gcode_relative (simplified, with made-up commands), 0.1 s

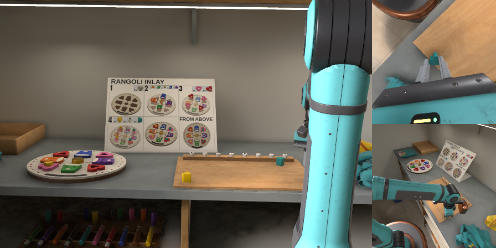R 452 64 38, 0 0 -100, 7 100 0, 23. Camera -779 -64 404, 90 39 -19, 40 -92 2

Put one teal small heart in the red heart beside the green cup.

G91 G1 X0.0 Y-0.1 Z4.0 A0.0 B0.0 C0.0 S22.1
